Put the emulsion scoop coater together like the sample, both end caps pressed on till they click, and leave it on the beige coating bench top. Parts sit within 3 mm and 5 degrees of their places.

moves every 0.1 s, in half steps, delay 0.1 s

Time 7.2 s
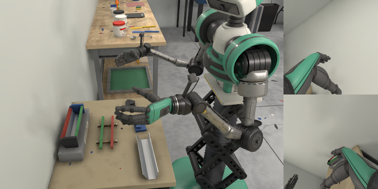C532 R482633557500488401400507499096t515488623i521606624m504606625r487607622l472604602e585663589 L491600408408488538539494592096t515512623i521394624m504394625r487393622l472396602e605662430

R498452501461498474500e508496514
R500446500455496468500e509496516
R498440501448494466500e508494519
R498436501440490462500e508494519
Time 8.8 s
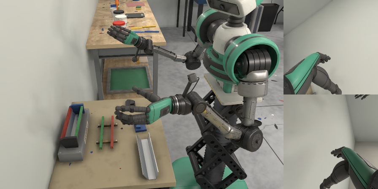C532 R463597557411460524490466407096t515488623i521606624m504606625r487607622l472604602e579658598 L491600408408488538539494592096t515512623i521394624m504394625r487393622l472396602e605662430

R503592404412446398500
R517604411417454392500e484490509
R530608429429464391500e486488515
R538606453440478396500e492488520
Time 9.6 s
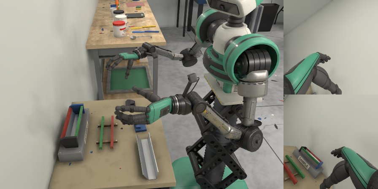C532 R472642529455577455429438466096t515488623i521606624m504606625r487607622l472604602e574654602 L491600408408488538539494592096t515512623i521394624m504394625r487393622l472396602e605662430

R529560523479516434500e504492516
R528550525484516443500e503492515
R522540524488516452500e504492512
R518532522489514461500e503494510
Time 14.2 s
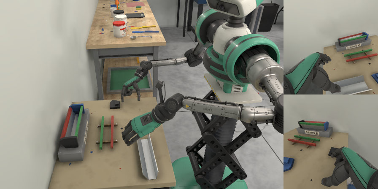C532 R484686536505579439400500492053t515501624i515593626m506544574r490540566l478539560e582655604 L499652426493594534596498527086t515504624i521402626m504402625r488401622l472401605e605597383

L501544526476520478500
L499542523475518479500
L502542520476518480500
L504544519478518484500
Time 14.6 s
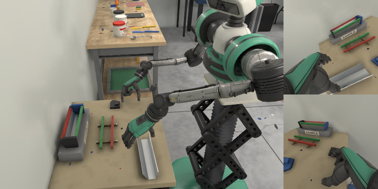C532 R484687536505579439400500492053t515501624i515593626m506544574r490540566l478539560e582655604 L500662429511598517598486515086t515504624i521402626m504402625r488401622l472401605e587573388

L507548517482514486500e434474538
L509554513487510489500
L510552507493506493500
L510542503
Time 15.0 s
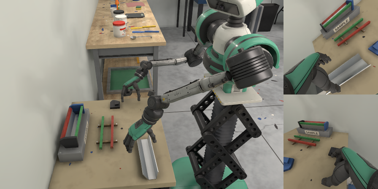C532 R484687536505579439400500492053t515501624i515593626m506544574r490540566l478539560e582655604 L502673432522597504597477508086t515504624i521402626m504402625r488401622l472401605e573568395

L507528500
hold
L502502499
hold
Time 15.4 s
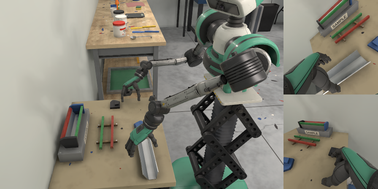C532 R484686536505579439400500492053t515501624i515593626m506544574r490540566l478539560e582655604 L503678432523597503597477508086t515504624i521402626m504402625r488401622l472401605e570570396

hold
hold
R479484498500498500500
R457468499
R436466500500500503500
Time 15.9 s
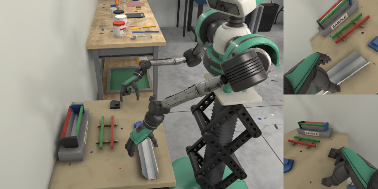C532 R481684536506579439400500491053t515501624i515593626m506544574r490540566l478539560e581655604 L503678432523597503597477508086t515504624i521402626m504402625r488401622l472401605e570570396

R426478499
R429498497498500501500
R442514498498498501500
R457520499
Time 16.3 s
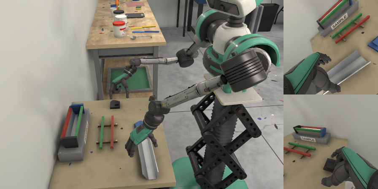C532 R467682535505578438400500491053t515501624i515593626m506544574r490540566l478539560e568653599 L503678432523597503597477508086t515504624i521402626m504402625r488401622l472401605e570570396

R470516499
R486508501
R496502501
hold
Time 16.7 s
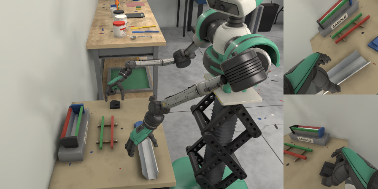C532 R461685535505578438400499490053t515501624i515593626m506544574r490540566l478539560e563653595 L503678432523597503597477508086t515504624i521402626m504402625r488401622l472401605e570570396

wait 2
R500518500498502501500t499505500i500496500 L507520500t500495500i500504500m500505500r500505500l500501501
R500536500 L514540499
R500538497t500505500i500496500 L514546499500498500500t500495500i500504500m500505500r500505500l500503501
R500528497t500504500i500496500 L510540500t500496500i500504500m500505500r500505500l500505502
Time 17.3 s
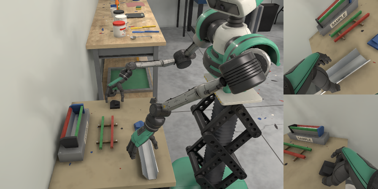C532 R461688535504578437400498491048t515504624i515590626m506544574r490540566l478539560e563654594 L505682432523597503597477508079t515500625i521406626m504406625r488405622l472403606e569572396

R500516500t500504500i500496500 L508534501t500495500i500504500m500505500r500505500l500505502
R501506502t500504500i500496500 L508526501i500504500m500505500r500505500l500506501
Rt500504500i500496500 L506514501t500496500i500504500m500505500r500505500l500505500
Rt500503500i500496500 Lt500496500i500504500m500505500r500505500l500503500
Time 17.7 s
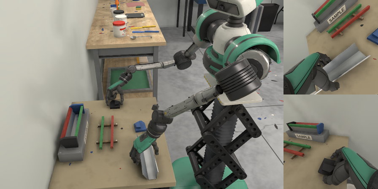C532 R461692535504578437400498491041t515509624i515585626m506544574r490540566l478539560e564654593 L507690432523597503597477509069t515495624i521410626m504412625r488411622l473411609e567577395

Rt500503500i500496500 Lt500496500i500504500m500505500r500505500
Rt500503500i500495500 Lt500496500i500504500m500505500r500505500l500503500
Rt500503500i500495500 Lt500496500i500504500m500505500r500505500l500504500
Lt500496500i500504500m500505500r500505500l500504500
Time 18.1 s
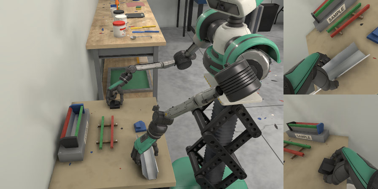C532 R461692535504578437400498491036t515512624i515581626m506544574r490540566l478539560e564654593 L507690432523597503597477509059t515491624i521415626m504418625r488417622l473415609e567577395

Rt501513498i501487498m500500497r500500497l501500498 Lt500496500i500505500m500505500r500505500l500503500
Rt502524496i503478496 Lt500496500i500505500m500505500r500505500l500503500
Rt502526495i503475494m500500497r500500497l501500497 Lt500501500i500505500m500502500r500505500l500499500
Rt502528495i503473494m500500497r500500497l501500497 Li500505500m500499500r499500500
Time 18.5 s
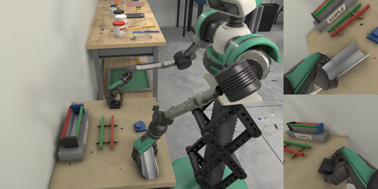C532 R461692535504578437400498491033t515513624i515579625m506544572r490540564l479539558e564654593 L507690432523597503597477509050t516488625i521421626m504423625r488423622l473420609e567577395

Rm500500497r500500497 Li500506500m500499500r500499500
Rm500500497r500500497l500500498 L500498500t500489499i500504499m500503499r500501500
R502494499m500500497r500500497l500500498 Lt501478497i500508498m500506498r500503500
R504474499500498500500 Lt501470494i500512497m500508498r500504499
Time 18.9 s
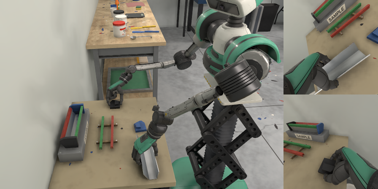C532 R461692535504578437400498491033t515513624i515578625m506544569r490540561l479539555e564654593 L507690432523597503597477509050t516489624i521424626m504423625r487423622l473418609e567577395

R510456497501494502500t502528494m500500497r500501497l500501498 Lt501474495i500514497
R529460489501482502500 Lt501475495i500516497m500509498r501505499
R552478480500470500500m500500497l500501498 L501494502r501504499
R561492476500464500500m500501498r499501499l500501499 L501476502
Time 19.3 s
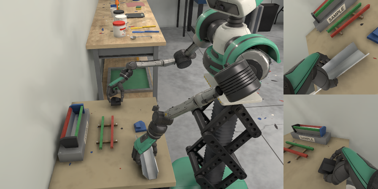C532 R464686534507578438401498485032t515514624i515578625m506544565r491541558l479540553e564653596 L507690432523597503597477509046t516485624i521424625m504424625r487424621l473418609e567577395

R563496474500462500500 L500454500
R566498475499462498500 L499434496499502498500
R566498475499462498500r500501499l500501499 L496424491
R565498473500462500500 L490424480
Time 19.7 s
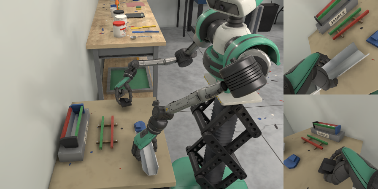C532 R478685529523579443408498460033t515514624i515579625m506545563r490542557l478541552e566653599 L507682432523597503597477508046t516485624i521424625m504424625r488424621l473418609e571572395

R565498473500462500500 L485430472500500500500
R565498473500462500500 L483442466
R563498474500462500500 L484454467
R559500475500464500500 L486464473
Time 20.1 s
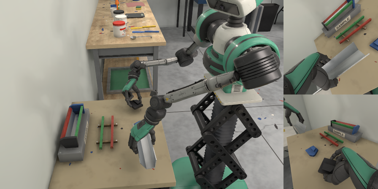C532 R492685523538579452423498436033t515514624i515579625m506545563r490542556l478542551e567653600 L504668426523597503597477508046t516485624i521424625m504424625r488424621l473418609e578567393

R552504477500468500500 L488470479
R542516482500476497500 L492482489
R529528489500484497500
R515534494500490500500 L500498500
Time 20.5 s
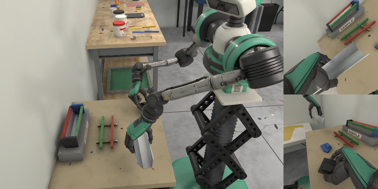C532 R504686519548579462440498420033t515514624i515579625m506545563r490542556l478542551e567653599 L501662422523597503597477508046t516485624i521424625m504424625r488424621l473418609e581566392

R506530498
R502518499
hold
hold
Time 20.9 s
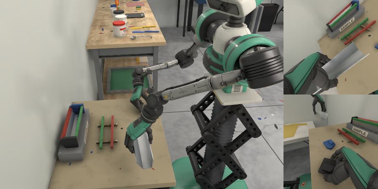C532 R506692518549579464443498418033t515514624i515579625m506545563r490542556l478542551e567654597 L501662422523597502597477508046t516485624i521424625m504424625r488424621l473418609e581566392

hold
Le504508495
Le510534483
Le519552474
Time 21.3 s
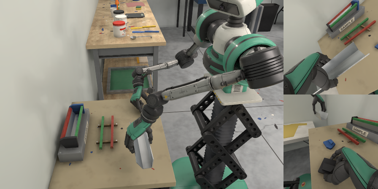C532 R506692518549579464443498418033t515514624i515579625m506545563r490542556l478542551e567654597 L501662422523597502597477508046t516485624i521424625m504424625r488424621l473418609e581567392

Le520554476
Le516552481
Le516550484
Le515544487
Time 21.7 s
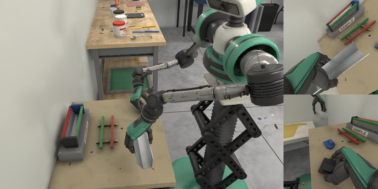C532 R506692518549579464443498418033t515514624i515579625m506545563r490542556l478542551e567654597 L501662422523597502597477508046t516485624i521424625m504424625r488424621l473418609e585577387

Le509538491
Le505534494
hold
R501500502
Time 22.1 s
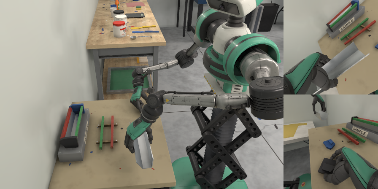C532 R506692518549579464443498418033t515514624i515579625m506545563r490542556l478542551e567654597 L501662422523597502597477508046t516485624i521424625m504424625r488424621l473418609e587586385

hold
hold
hold
R500498500t502519497i502481497r500501500 L506494501494506505500t500469492i499518496m501511497r500504500
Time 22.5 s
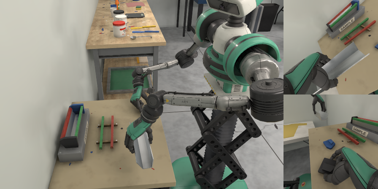C532 R506692518549579464443498418033t515514624i515579625m506545563r490542556l478542551e567654597 L501662422523597502597477508046t516485624i521424625m504424625r488424621l473418609e587586385

R500496500t500506500i500494500r500501500 L512492499485512511500t503453482i499528492m501516495r500507499l500501500
Rt500499500i500501500r500499500 L518490497479518515500t504447478i499531491m501518495r500508499l500502500e526504496
R500494500t500499500i500501500r500499500 L519488496476520518500t504447477i499533490m500519495e531502495
R500474500t500499500i500502500 L520488498476522518500m500519494r500509498l500502500e534504495
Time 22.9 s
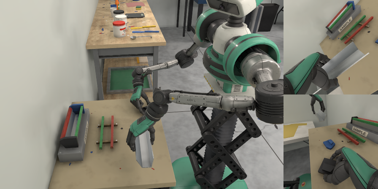C532 R506692518549579464443498418036t515512625i515580626m506545563r490542556l478542551e567654597 L503661421514598489599486501044t516483624i521424625m505424625r487424622l473419609e591587384

R500450503500502500500t500498500i500502500 L522490496476522518500l500502500e538512495
R493432515497510500500t500494500i500506500m500499502r500500502l500499501 L522490496476522518500e543526494
R485428528495520496500t500490500i500510500m500499506r500500504l500499504 L521490495474522519500e545540494
R480446541492528496500t500488500i500512500m500498507r500497504l500499503 L521492495473522517500e549548497
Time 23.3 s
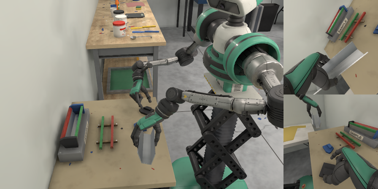C532 R505681520547579461439497421041t515508625i515585626m506544564r490542557l478541551e567652600 L507658419498595470599498486044t517483624i520423625m504425625r487425621l472420609e599590383

R476464549490534497500m500499507r500499506l501499505 L519490496474522516500e554552503
R474478553490536497500m500500505l500500503 L516490496474522516500e557554504
R474482553490536497500l500500503 L514490492474522519500e556548509
R474486553490536497500m500501502r500500502 L511492487474522519500e554542513
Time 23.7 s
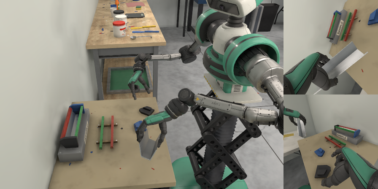C532 R499673530538575445421494438056t514498625i515595626m506543573r490540563l478540557e573651607 L510656418479587454595506469044t517483624i520423625m504425625r487425621l472420609e610601383

R474486553490536497500r500500502l500500501 L505492486474522516500e551544515
R475484550492538496500l501500501 L499492488474524516500e548546519
R475486550491538494500l501499502 L496492491476524518500
R475486550490536497500r500500501l500499501 L497494492476522518500
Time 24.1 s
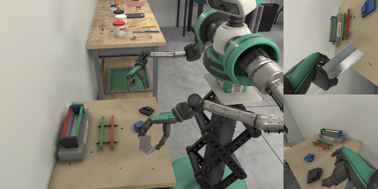C532 R493670540523570432408493463057t514498625i515595626m506544574r490541565l478540558e582650611 L509654414460573444587511452044t517483624i520423625m504425625r487425621l472420609e621611386

R474486553490536497500l500499501 L496494495474522519500e536526519
R475484550490538497500 L496496501474522519500t502448477i500534489l501502500e532532521
R475484550490538497500 L495494506474522519500
R475484550490536497500 L494494516476522518500
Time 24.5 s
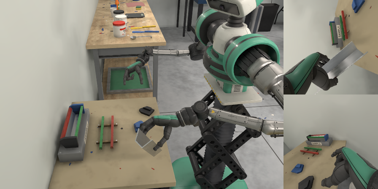C532 R487667551504564423401494489057t514498625i515595626m506544574r490540566l478539559e589649614 L508652414442555440576512436044t517483624i519423625m504425625r487425621l472421609e629616390

R476484549492536496500 L494494529476522518500
R477486546492534496500 L491496546476522518500
R479486542493532497500 L489496560474522519500
R480488537493528497500 L486496579476522518500
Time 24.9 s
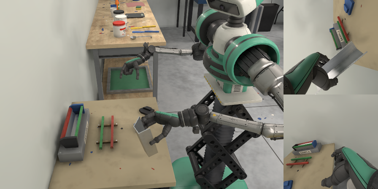C532 R481663562486559420401497515057t514498625i515595626m506544574r490540566l478539559e593649614 L506651421426535442564508423044t517483624i519423625m504425625r486425621l473421609e631621393

R483490532494524499500 L485498595479520515500t501448477m501520494r502508499l500502500
R488492524496520498500 L487498605481516511500
R491494519496514498500 L494500608486512508500
R494498509497508500500 L497500608489510508500
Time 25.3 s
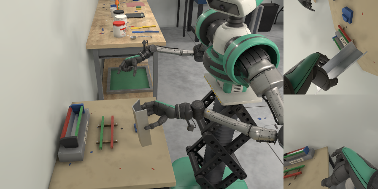C532 R477661568474556422405499532057t514498625i515595626m506544574r490540566l478539559e596651612 L502650442416518448553501415044t517483624i518423625m503425625r487425622l472421609e624631396

L499500609490510507500
L497500608490512507500
L491502607489512508500t500448477r501509498
L484502600489512508500
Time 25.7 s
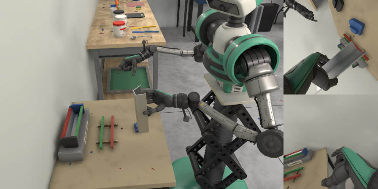C532 R477661569472555422406500534057t514498625i515595626m506544574r490540566l478539559e596652611 L501649465412509454546497411044t517483624i518423625m503425625r487425622l472421609e616646406

L480506588492510506500
L481518566494508505500
L486528545495506504500
L494534522
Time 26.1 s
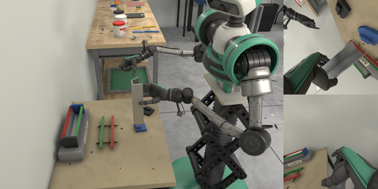C532 R477661569472555422406500534057t514498625i515595626m506544574r490540566l478539559e596652611 L497652483409502458541493409044t516483624i518424625m503425625r487425622l472421609e608657419

L499532506
L502520499
hold
hold
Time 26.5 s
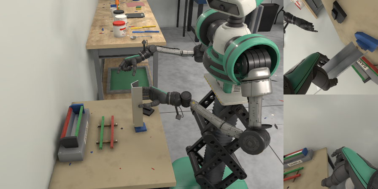C532 R477661569472555422406500534057t514498625i515595626m506544574r490540566l478539559e596652611 L497657485409502459540493409044t516483624i518424625m503425625r487425622l472421609e609659422

hold
hold
Lt500448477
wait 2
L500498500
hold
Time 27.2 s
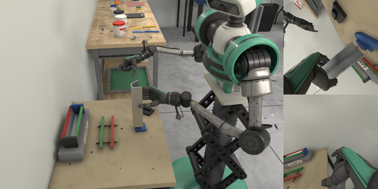C532 R477661569472555422406500534057t514498625i515595626m506544574r490540566l478539559e596652611 L497657485409502459540493409044t515483624i518424625m503425625r487425622l472421609e609659422

hold
L501502502498502501500
L501506504497504502500
L499512506498504501500
L499514506500504503500
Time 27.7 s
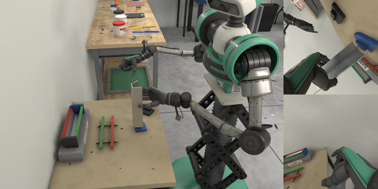C532 R477661569472555422406500534057t514498625i515595626m506544574r490540566l478539559e596652611 L497658485408500461539492408044t515483624i518424625m503425625r487425622l472421609e609659422

L504512505
L510510503
L512506503
L514502505
